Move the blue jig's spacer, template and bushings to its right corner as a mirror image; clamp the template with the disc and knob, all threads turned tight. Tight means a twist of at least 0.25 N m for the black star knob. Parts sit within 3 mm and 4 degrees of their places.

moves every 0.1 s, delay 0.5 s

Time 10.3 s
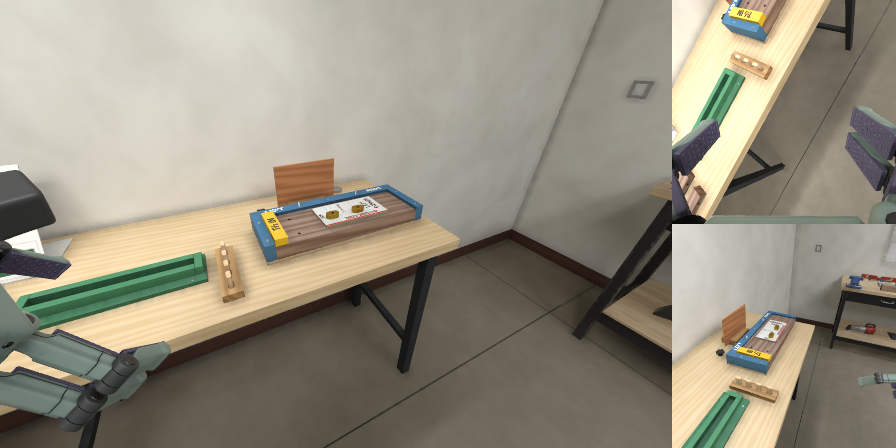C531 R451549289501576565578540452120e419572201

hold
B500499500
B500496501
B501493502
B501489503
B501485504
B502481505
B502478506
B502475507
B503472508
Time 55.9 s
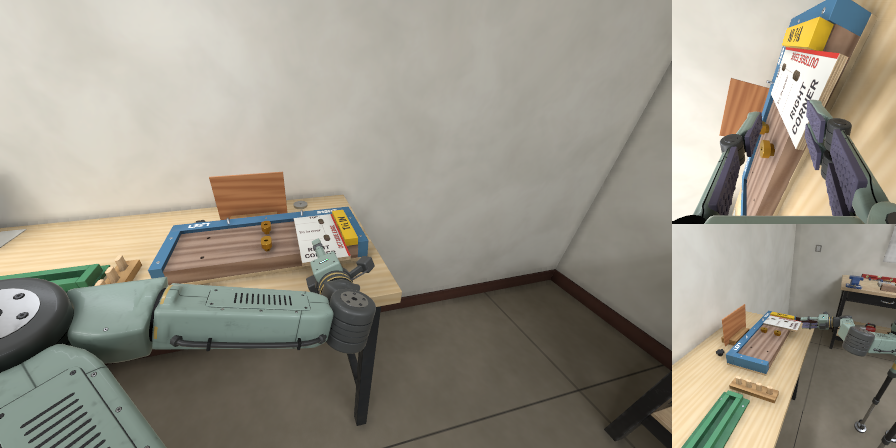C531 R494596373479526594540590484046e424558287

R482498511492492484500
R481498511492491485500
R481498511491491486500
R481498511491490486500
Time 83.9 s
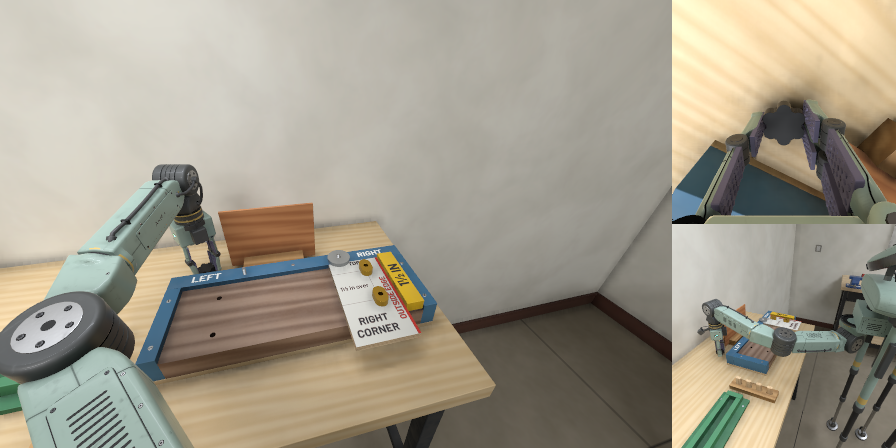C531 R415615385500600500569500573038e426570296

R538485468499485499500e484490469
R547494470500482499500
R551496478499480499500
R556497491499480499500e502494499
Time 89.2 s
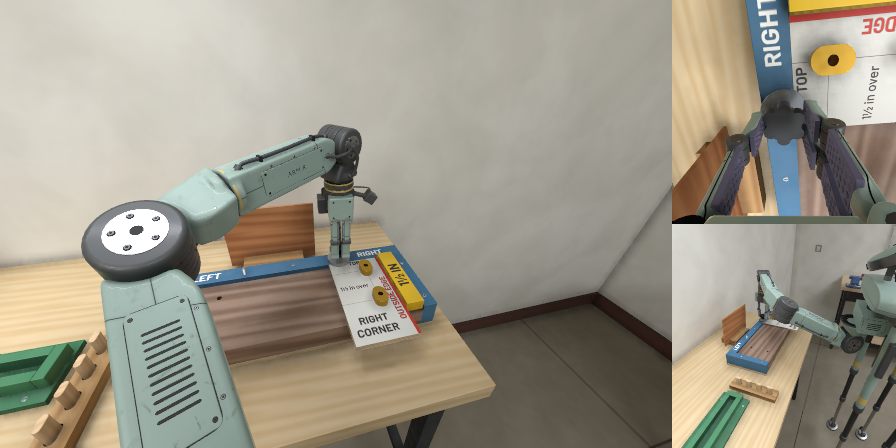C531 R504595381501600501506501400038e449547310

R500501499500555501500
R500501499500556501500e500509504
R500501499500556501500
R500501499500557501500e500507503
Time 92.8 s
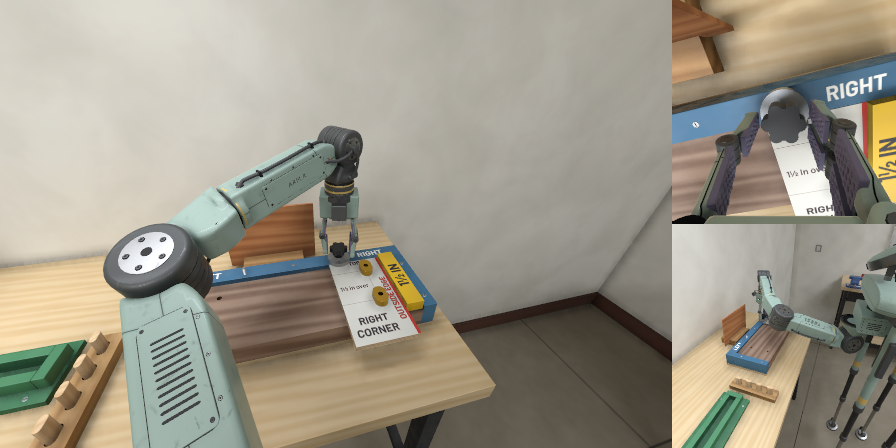C531 R504596381500600500600500509051e448557314

R500500500500444500500e502487495
R500500500500444500500e501495498
R500499500500443500500
R500500500500444499500
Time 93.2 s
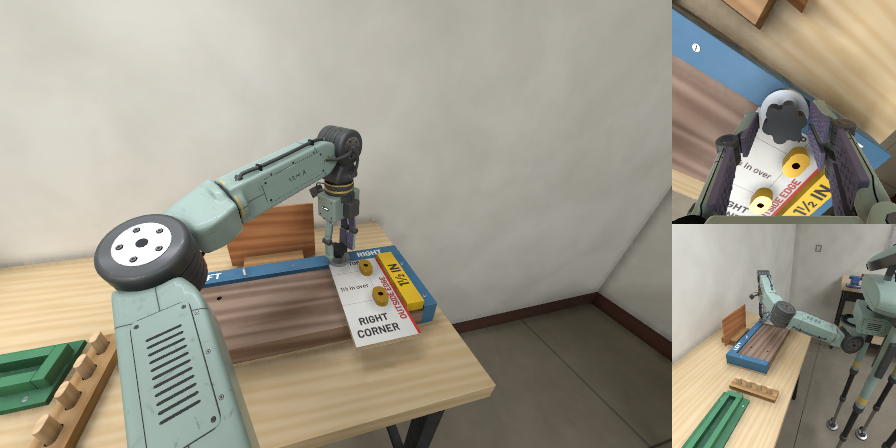C531 R504596381500600500560500580051e448553312

R500500500500444500500e499502500
R500500500500443500500
R501500500500443500500
R500500500500443500500e499502500
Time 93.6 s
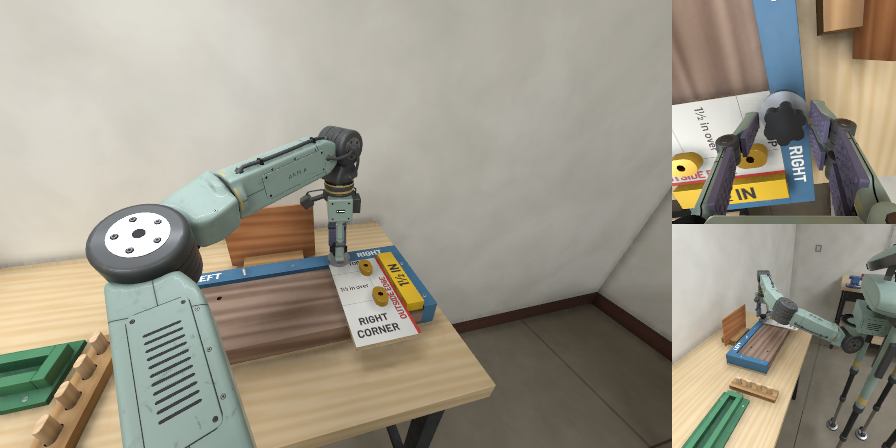C531 R504596381500600500481500598051e449549310

R500500499500443500500
R500501500500444500500e499502500
R500500500500443500500
R500500500500443500500
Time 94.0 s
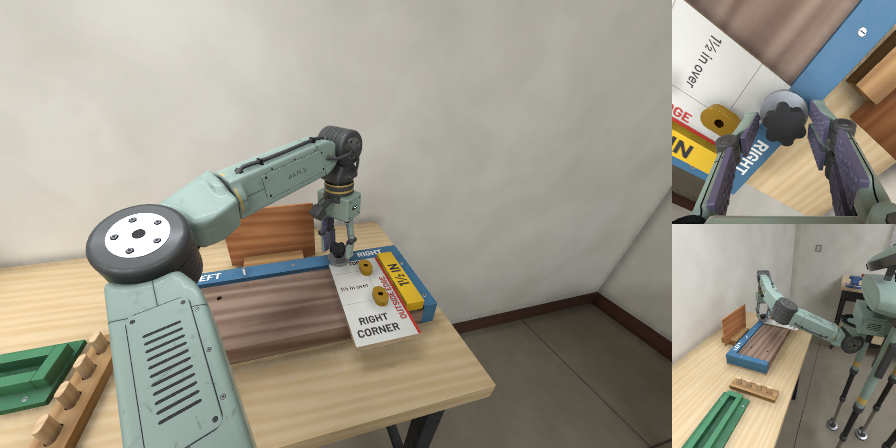C531 R504596381500600500415500552051e449549310

R500500500500443500500e499503501
R500499500501444500500
R500500500500443500500
R500500500500447500460e500503501
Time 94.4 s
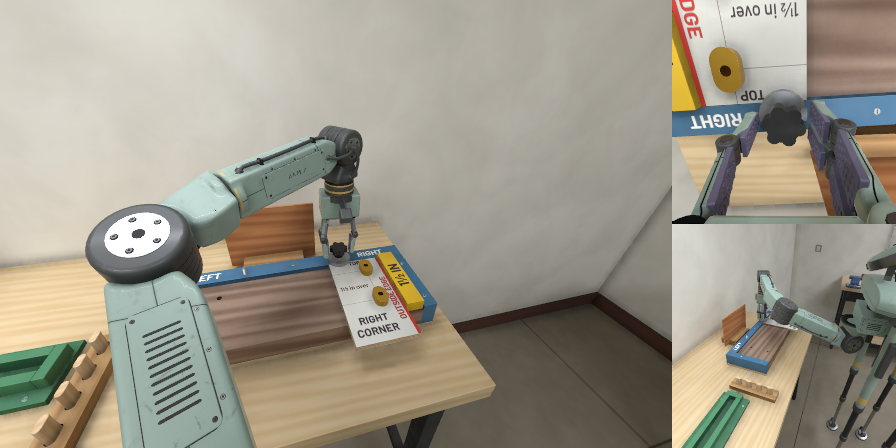C531 R504596381500600500404500473051e449549310

R500500500500463499460
R500501501500481500460
R500499500500493500460
R500500499500501500460
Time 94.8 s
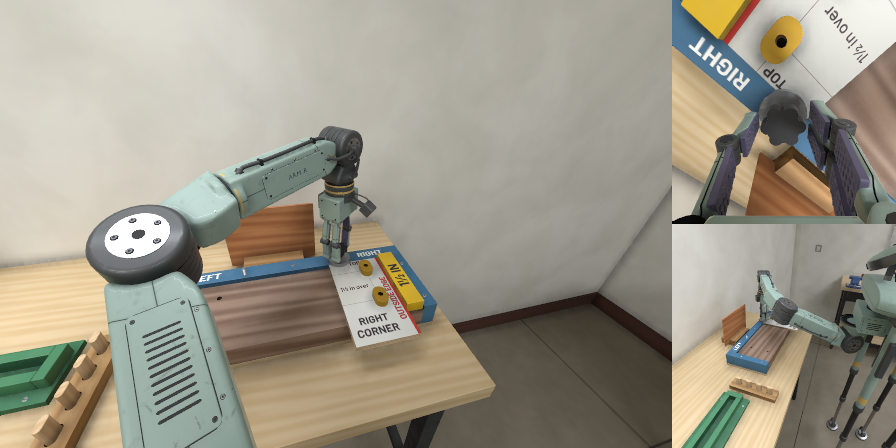C531 R504596381500600500456500410051e449549310

R500500499500513500500
R500500499500526500500
R500500499500539500500e498507502
R500500499500548500500
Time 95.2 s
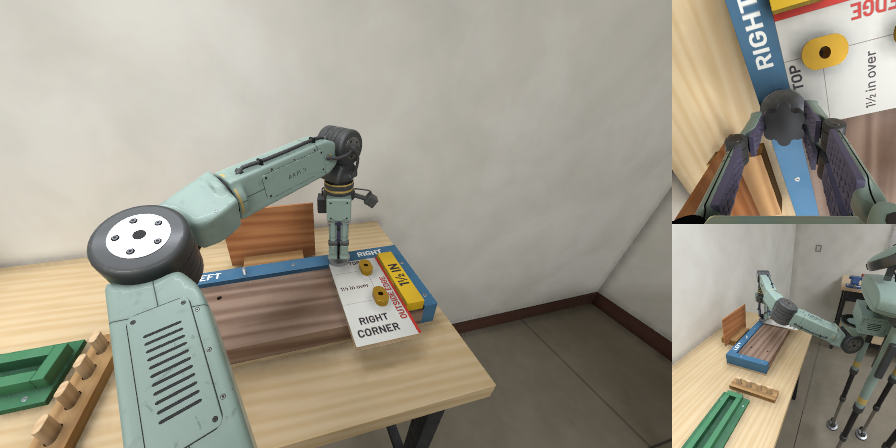C531 R504596381500600500500500400040e449549311

R500500499500553500500
R500500499500554500500e499510504
R500500499500553500500
R500500499500554500500e499508503
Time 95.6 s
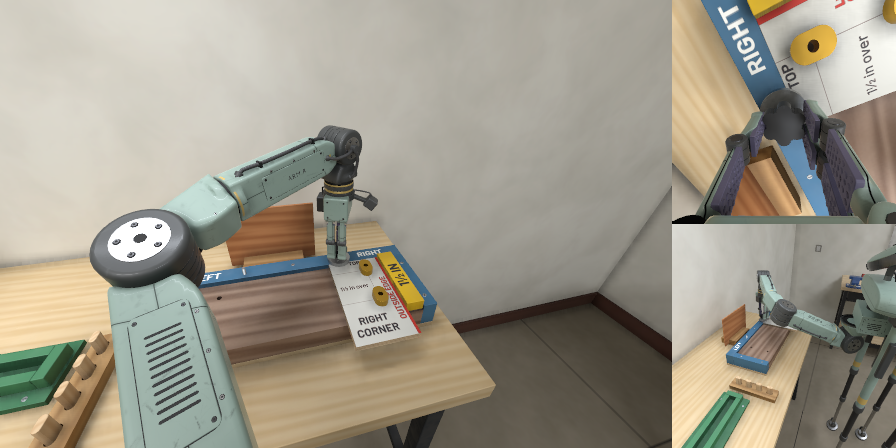C531 R504596381500600500476500403038e449551311

R500500499500554500500
R500500499500554500500e500507503
R500500499500554500500
R500500499500553500500e500497499
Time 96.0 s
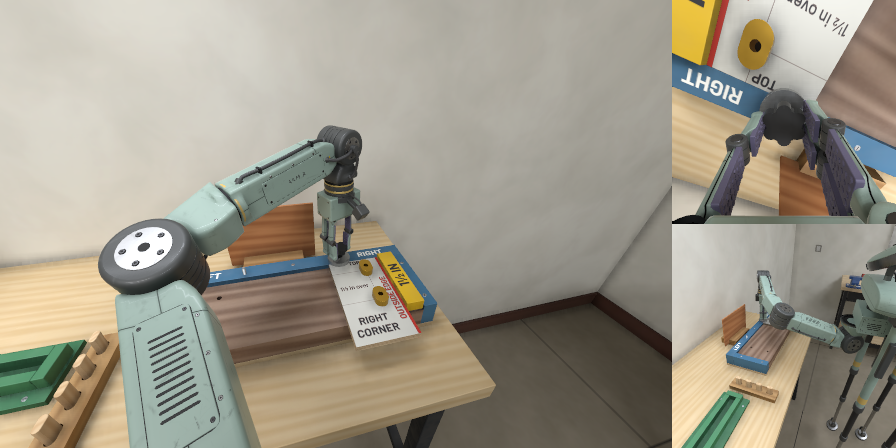C531 R504596381500600500416500445038e448555313

R500500499500554500500e500494498
R500500499500554500500
R500500499500553500500e500506502
R500500499500554500500e500498499
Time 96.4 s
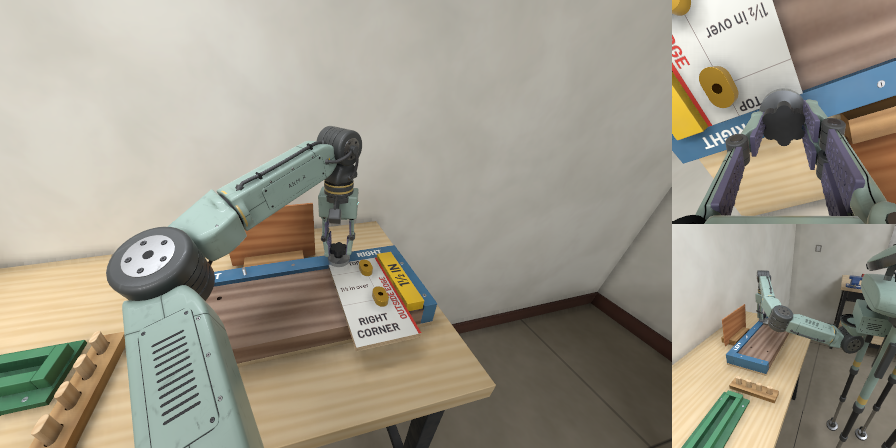C531 R504596381500600500402500521038e448559314

R500500499500553500500e500494498
R500500499500554500500
R500500499500554500500e500505502
R500500499500554500500e500499500
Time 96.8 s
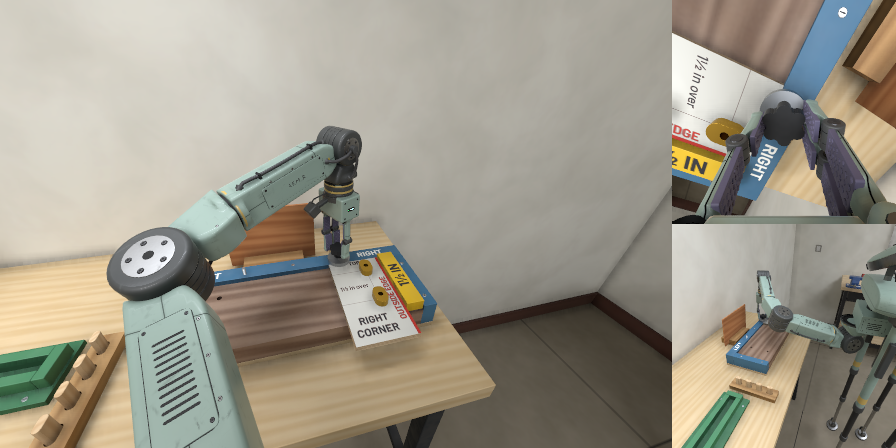C531 R504596381500600500445500584038e448559314

R500500499500553500500e500493498
R500500499500553500500
R500500499500553500500e499505501
R500500499500553500500e499502500
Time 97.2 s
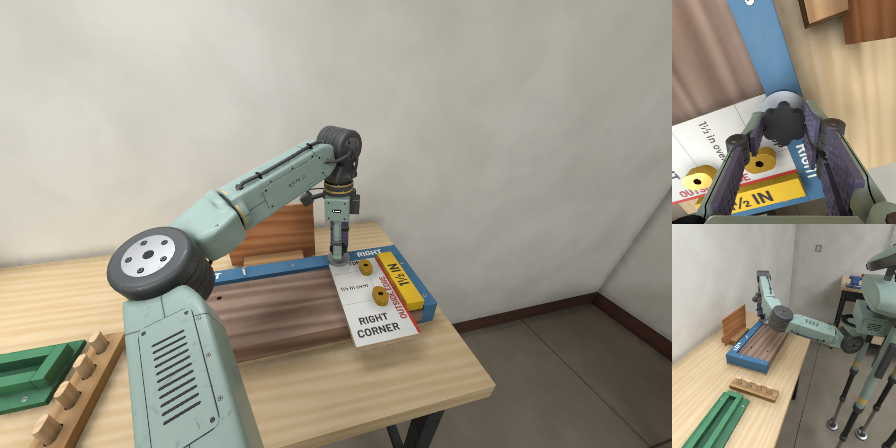C531 R504596381500600500520500598038e448559314

R500500499500553500500e499495497
R500500499500554500500e500497499
R500500499500554500500
R500500499500550500500e499507502
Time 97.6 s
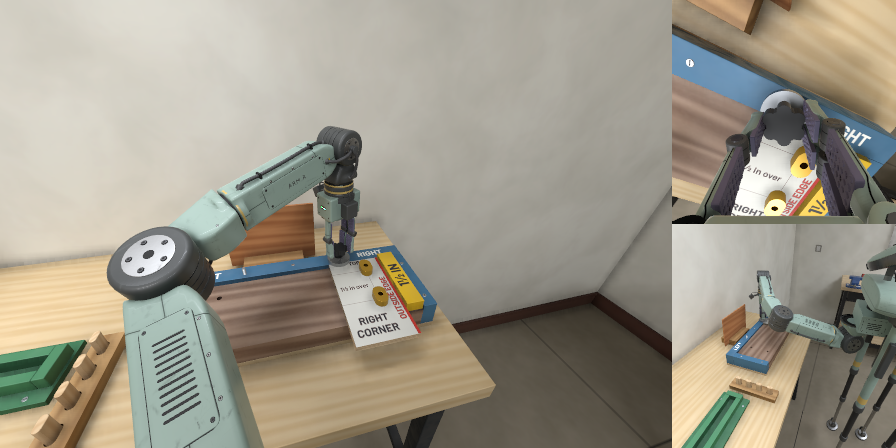C531 R504596381500600500583500555038e448559314

R500500499500533500500
hold
hold
hold
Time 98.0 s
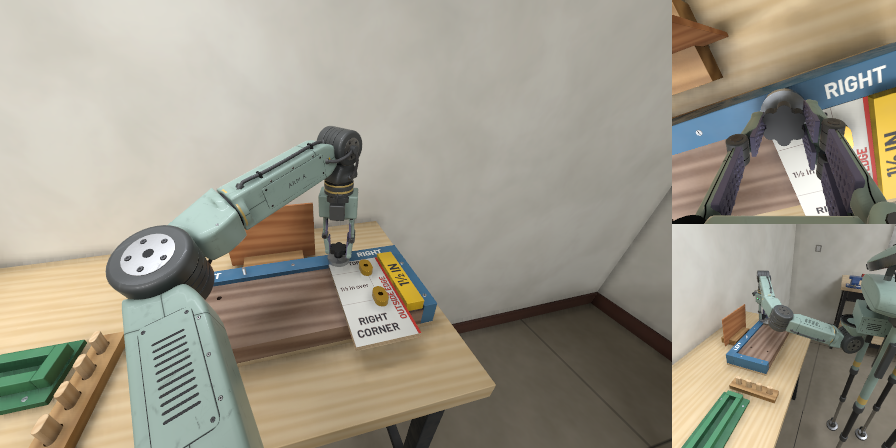C531 R504596381500600500598500482038e448558314

R500500499500499500514
R500500499500497500500
R500499499500490500500
R500500500500480500500
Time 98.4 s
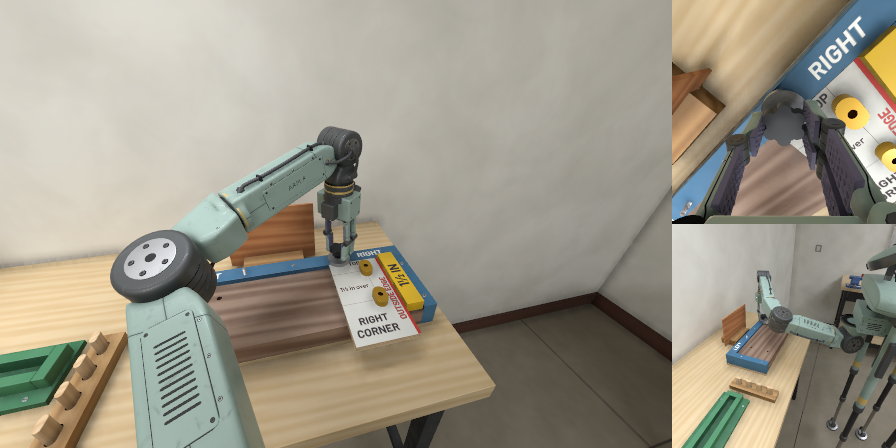C531 R504597381500600500584500446038e448560315

R500500501500465500500e500493497
R500500501500452500500
R500499500500445500500e500490496
R500500500500443500500
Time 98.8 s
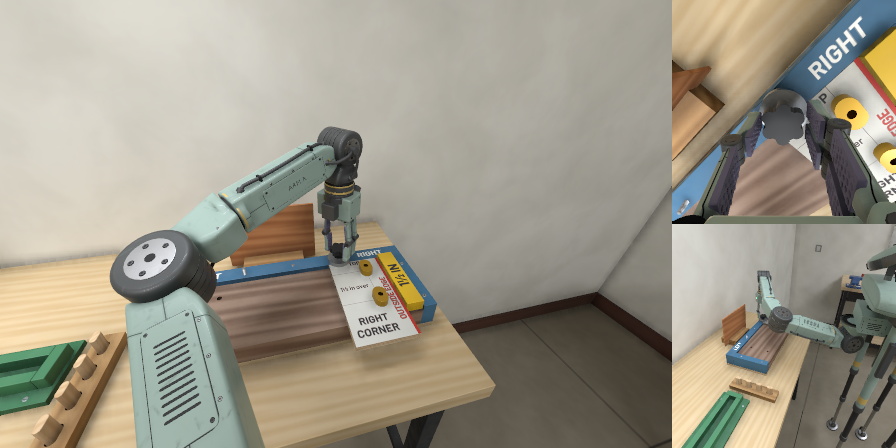C531 R504597381500600500585500447046e448560315

R500500500500444500500e500490495
R500500500501444500500
R500500500501443500500e500488495
R500500500500444499500
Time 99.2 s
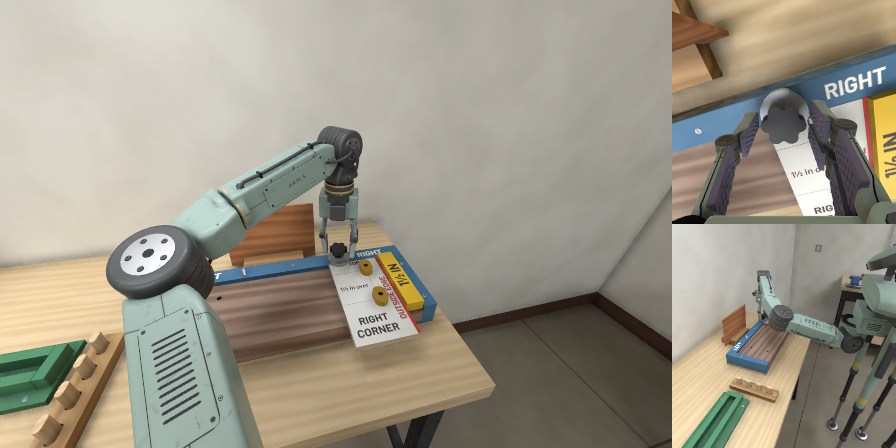C531 R504596381500600500600500503052e448558314

R500500500500444499500e502488496
R500500500500444500500
R500499499500443500500
R500500500500443500500e500499499
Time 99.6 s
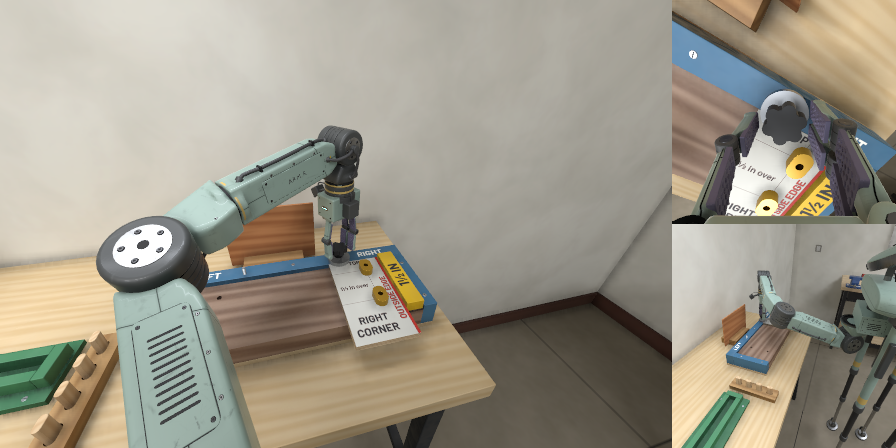C531 R504596381500600501565500576052e448554312

R500500500500443500500
R500500500500443500500e499503501
R500500500500443500500
R500501500500443499500
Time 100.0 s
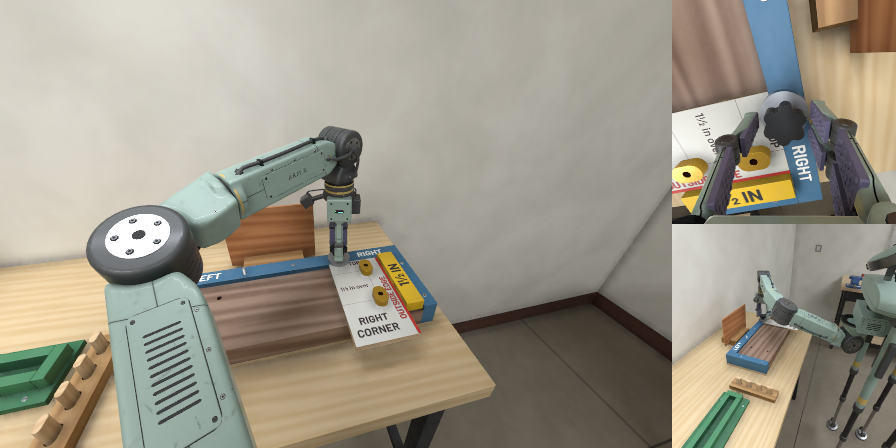C531 R504596381500600500488500599052e449549311

R500500500500443500500e500501500
R500499500500443500500
R500500500500444500500e500501500
R500500500500444500500
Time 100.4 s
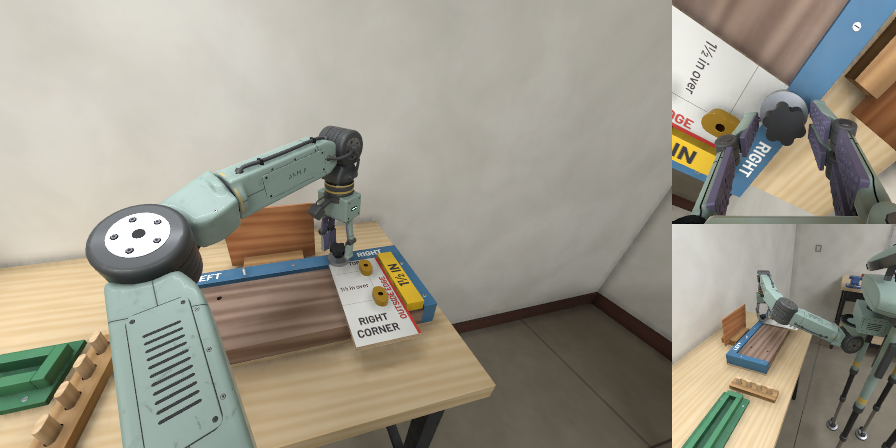C531 R504596381500600500419500558052e449549310

R500500500500443500500
R500500500501443500500e499503501
R500500500501443500500
R500501500500446499460
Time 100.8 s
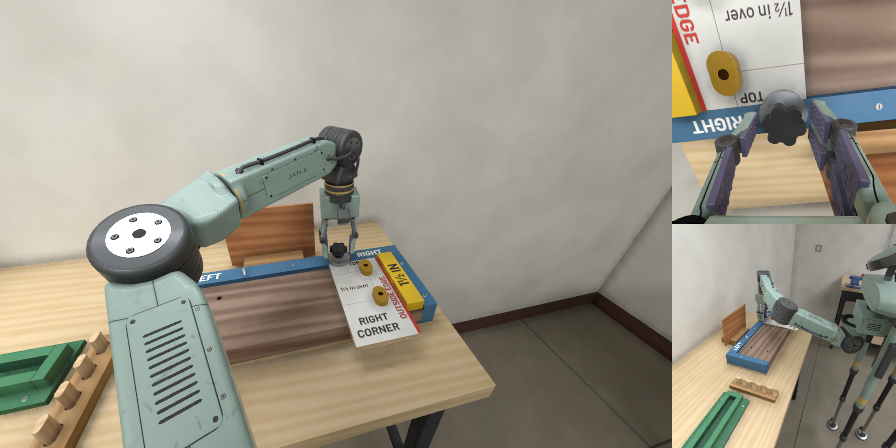C531 R504596381500600500402500479052e449549310

R500500500500463500460
R500500500500481500460e499502501
R500500500500493500460
R500500500500501500460e498509503
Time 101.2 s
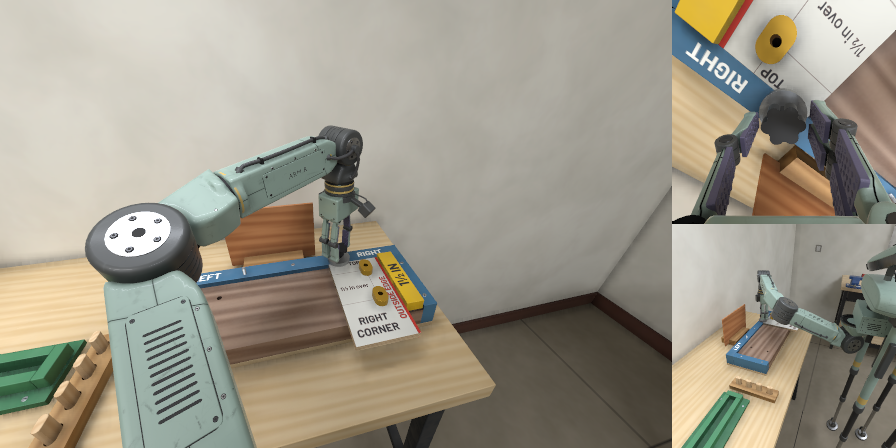C531 R504596381500600500450500413052e449548310

R500500499500513500500
R500500499500525500500
R500500499500538500500
R500500499500548500500e499508503
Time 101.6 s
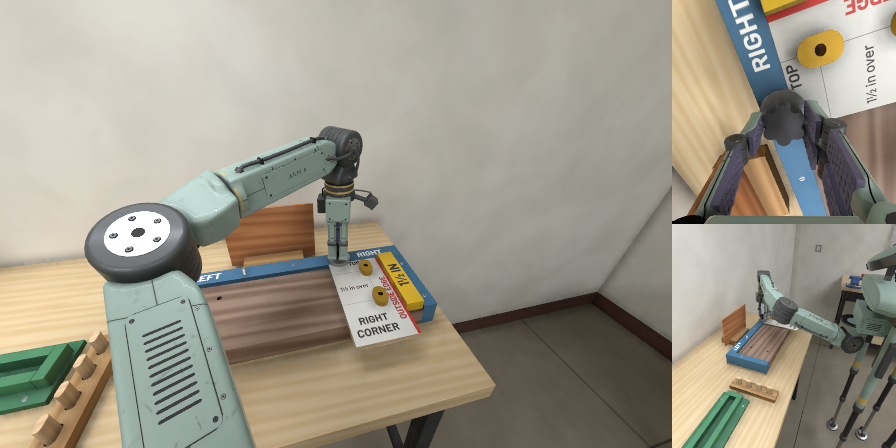C531 R504596381500600500495500400039e449548310

R500500499500552500500e500502501
R500500499500553500500
R500500499500552501500e500506503
R500500499500554501500
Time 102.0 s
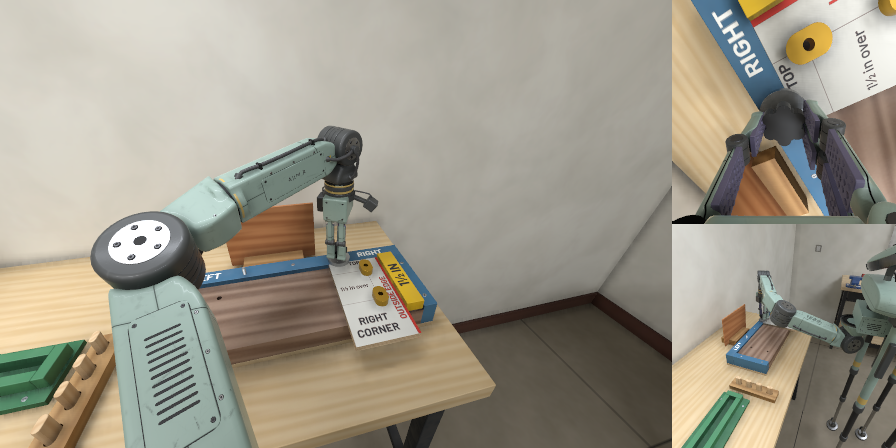C531 R504596381500600501470501405038e448552311

R500500499500553501500e500507503
R500500499500553501500
R500500499500554501500e500508503
R500500499500553501500e501506503
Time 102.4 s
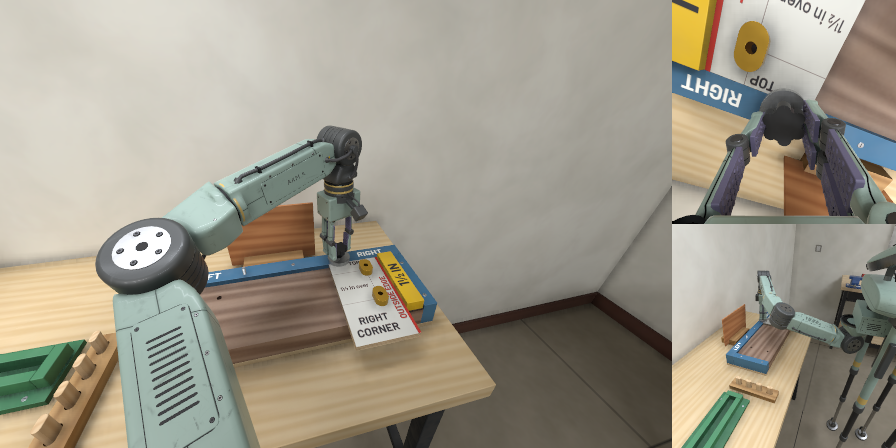C531 R504596381500600501413501451038e448554312

R500500499500554501500e501500501
R500500499500553501500e501500501
R500500499500554501500e500492497
R500500499500554501500e500492497
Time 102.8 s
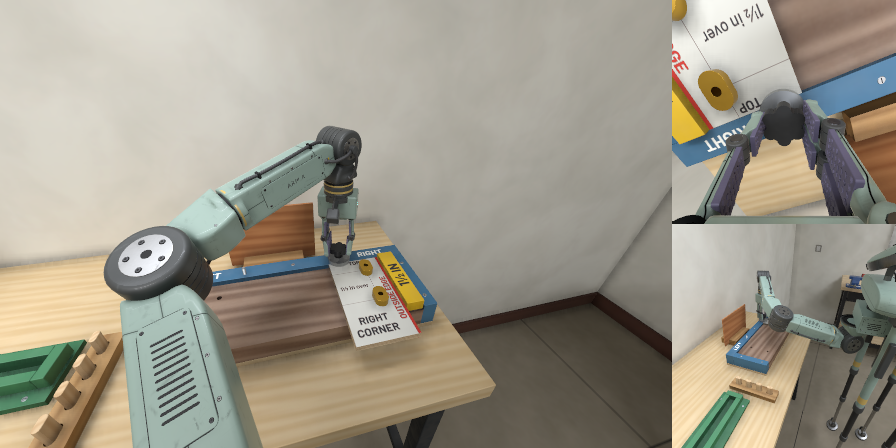C531 R504596381501600500403501524038e448558314

R500500499501553501500
R501500499501553501500e500506502
R501500499501552501500e500498499
R501500499500553500500e499492496
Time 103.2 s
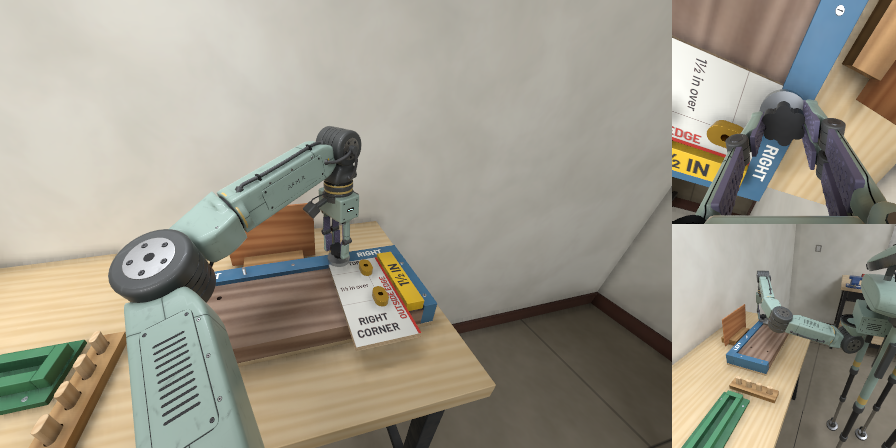C531 R504596381501600500448500585038e448560314

R500500499500554500500
R500500499500554500500e499505501
R500500499500554500500e499505501
R501500499500553500500e499495497
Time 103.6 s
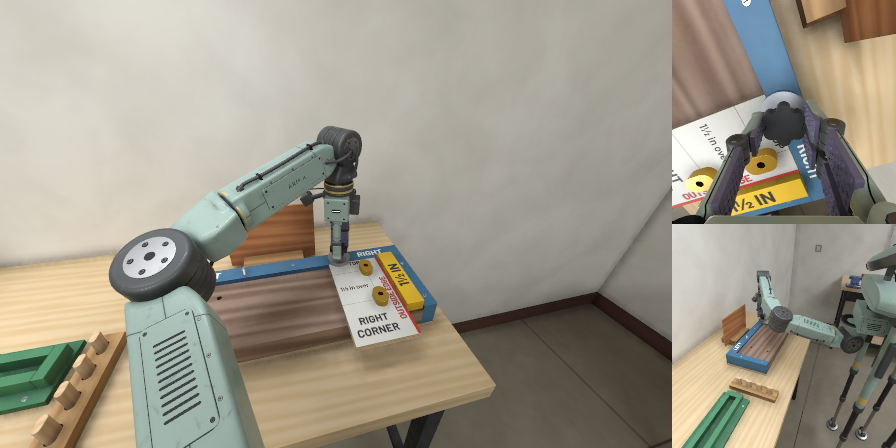C531 R504596381500600500522500598038e448559314

R501500499500554500500e499497498
R500500499500554500500
R500500499500554500500e499507502
R500500499500551500500
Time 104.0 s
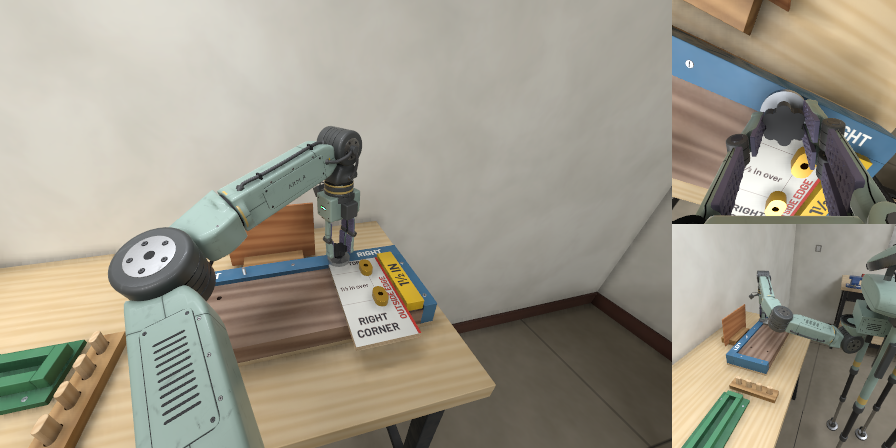C531 R504596381500600500583500555038e448559314

R500500499500533500500
hold
hold
hold
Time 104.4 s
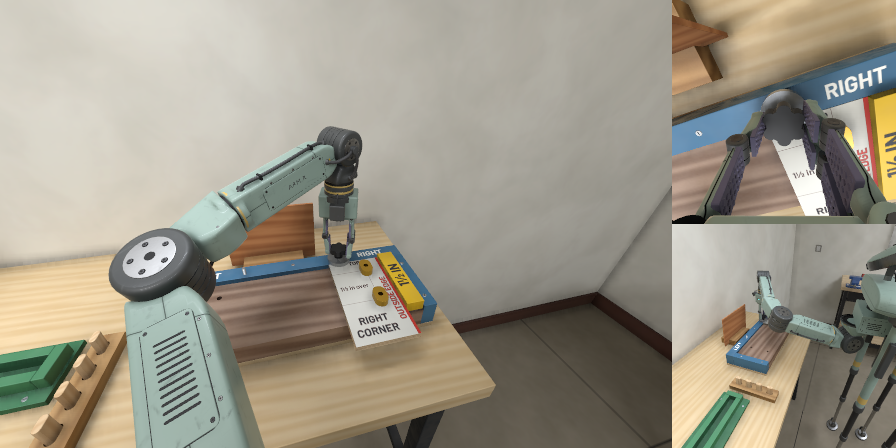C531 R504597381500600500598500481038e448559314

R500500499500500500514
R500500499500497500500
R500499499500490500500e500497499
R500500500500481500500
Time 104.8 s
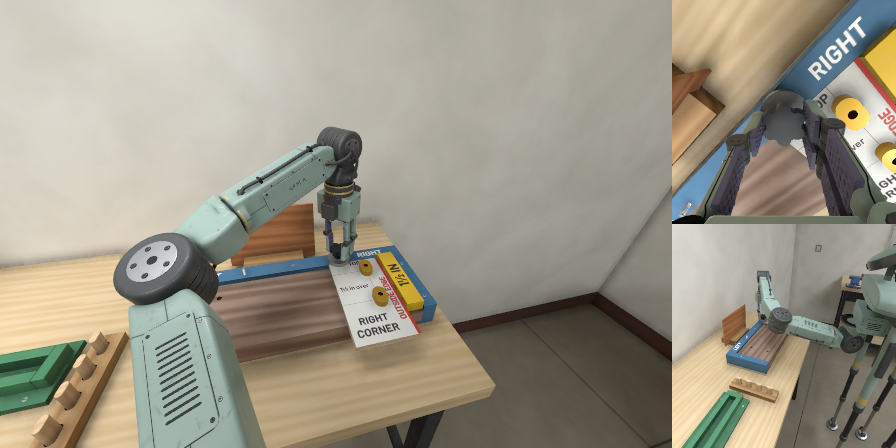C531 R504597381500600500584500446038e448562315

R500500500500465500500e500492497
R500500500500451500500
R500500500500446500500e500491497
R500500500500444500500
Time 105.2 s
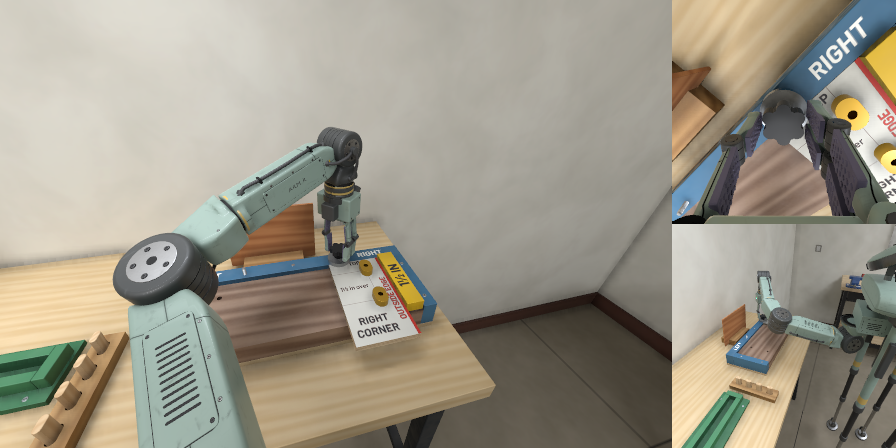C531 R504597381500600500586500449049e448562315

R499500500500442500500e500489496
R500500500501443500500
R500499500501444500500e501489496
R501500500500444499500e501489496
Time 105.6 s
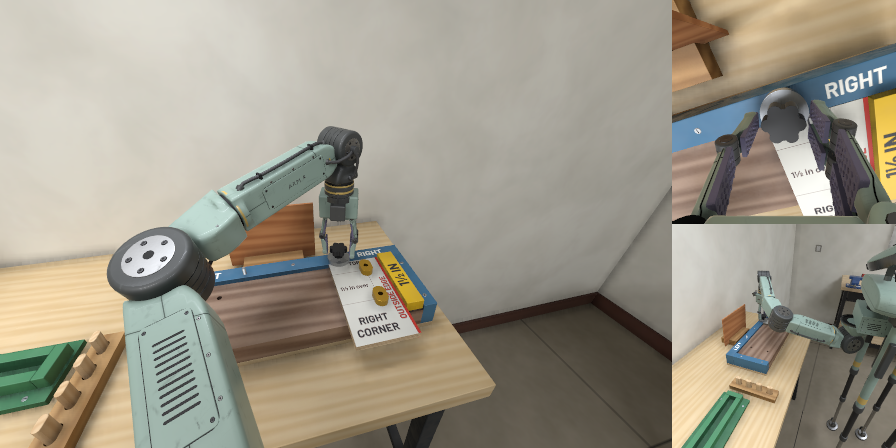C531 R504596381500600500600500502052e448559314

R500500500500443499500
R500500500500444500500e502489496
R500500500500443500500
R500499500500444500500e501497499
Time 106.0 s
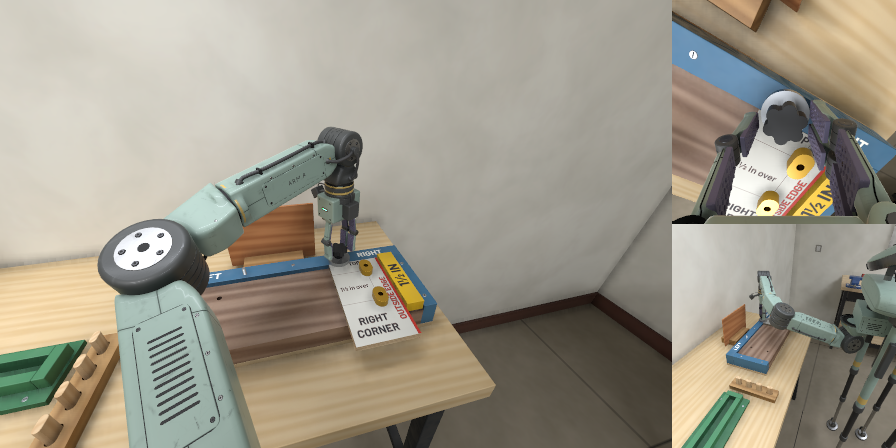C531 R504597381500600500566500575052e448555313

R500500500500443500500
R500501500500443500500
R500500500500444500500e500500500
R500500500500445499500
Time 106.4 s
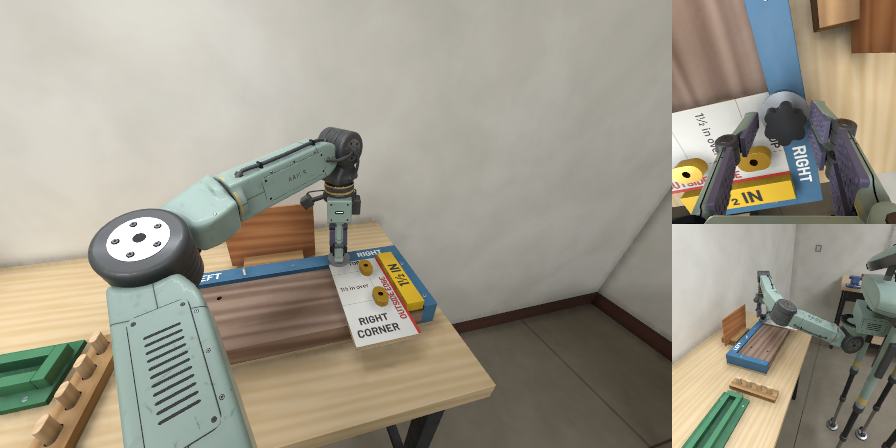C531 R504597381500600500498500600052e449550311

R500500500500444499500
R500500500500443500500e500501500
R500499500500444500500
R500500500500444500500e500502501
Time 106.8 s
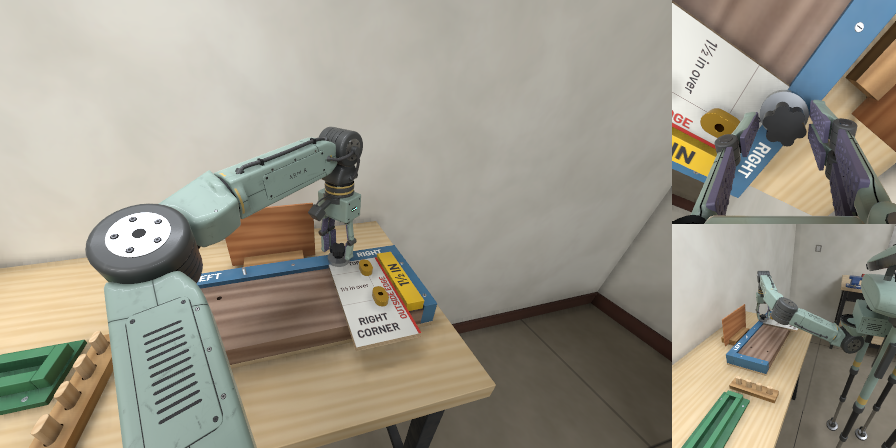C531 R504597381500600500424500565052e449549310

R500500500500443500500
R500501500500444500500
R500500500500444500500e499503501
R500499500500447500460
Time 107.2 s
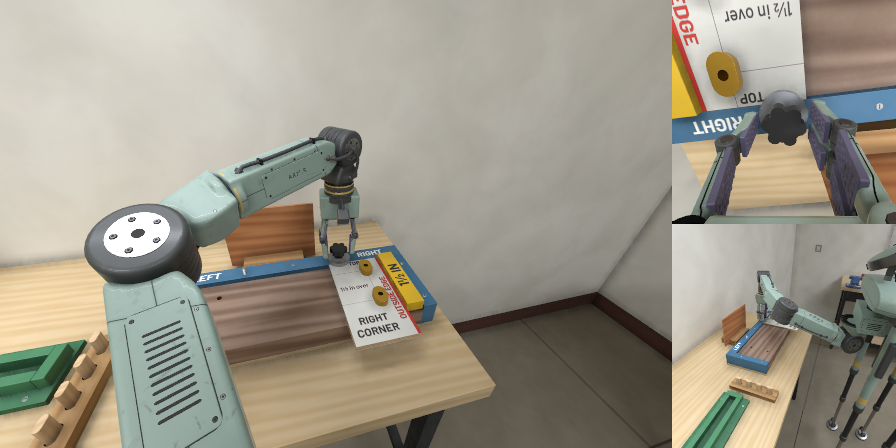C531 R504596381500600500402500479052e449548310

R500500500500463500460
R500500500500481500460
hold
R500500500500501500500
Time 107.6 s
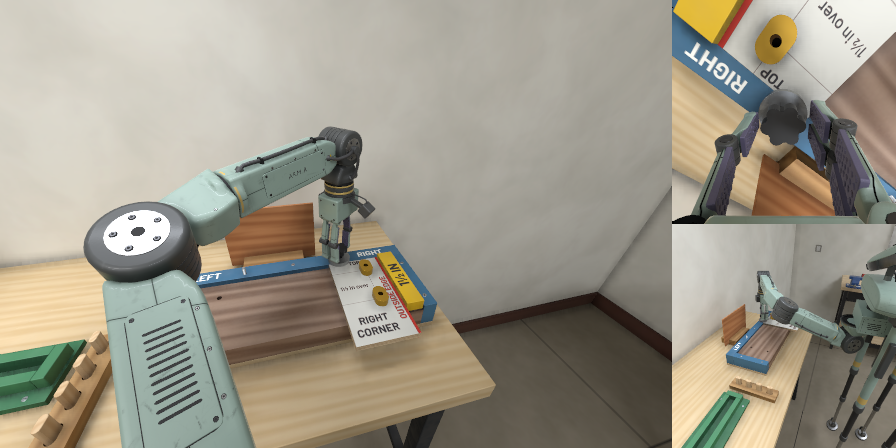C531 R504597381500600500450500413052e449548310

R500500500500512500500
R500500500500525500460
R500501500500539500460e498509503
R500501499500548500490
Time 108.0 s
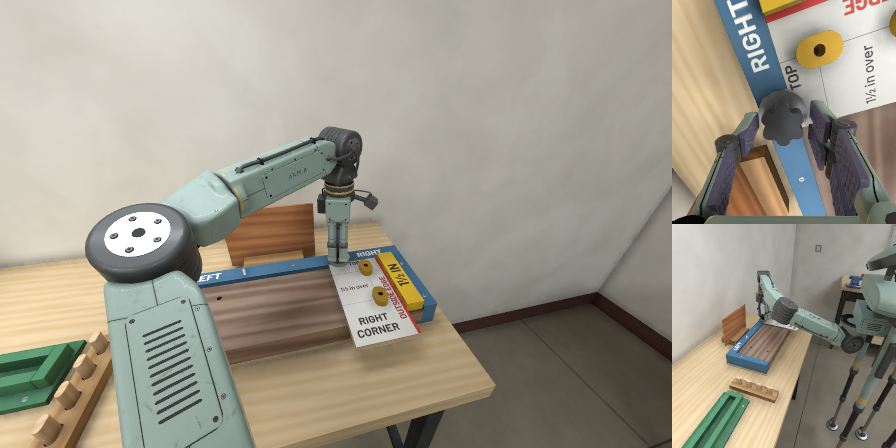C531 R504597381500600500494500400052e449548310

R500501499500552500490e498510503
R500501500500552500490
R500501500500554500500e500508504
R500500500500554500500
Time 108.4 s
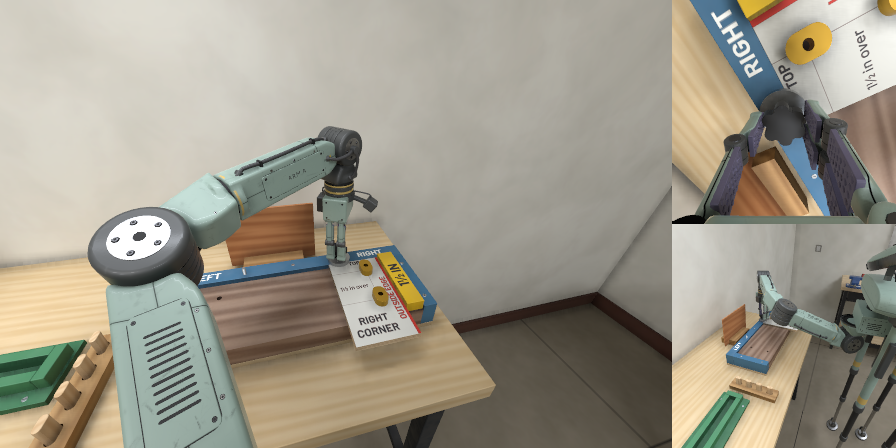C531 R504596381500600500470500405040e449550311

R500500499500552501500
R500500499500552501500e500508503
R500500499500552501500
R500500499500552501500e501508504
